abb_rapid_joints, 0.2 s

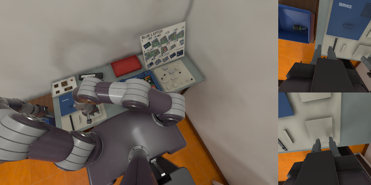R joints -58 60 25 66 0 28 56, 305 195 49, 0 0 -100, 4 -100 0, 30. L joints 41 34 45 71 0 31 -41, 376 462 128, 0 0 -100, 0 -100 0, 24. Torso joints 819. Base. Camera -3 -27 867, 37 -16 -91, -40 -92 0
T_ROB_R: MoveAbsJ [-57.8,60.3,25.3,66.4,-0.4,28.2,55.8], vmax, fine, tool0;
T_ROB_R: g_MoveTo 30.0;
T_ROB_L: MoveAbsJ [41.1,33.9,44.8,70.7,0.2,30.7,-41.4], vmax, fine, tool0;
T_ROB_L: g_MoveTo 24.0;
Set_torso [819.1];
Set_base [0.0,0.0,0.0];

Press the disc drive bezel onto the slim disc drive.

T_ROB_R: MoveAbsJ [-58.0,60.7,24.9,65.9,-0.5,28.7,56.0], vmax, fine, tool0;
T_ROB_L: MoveAbsJ [41.4,34.4,44.6,70.2,0.5,31.0,-41.9], vmax, fine, tool0;
Set_base [0.0,29.6,-0.1];
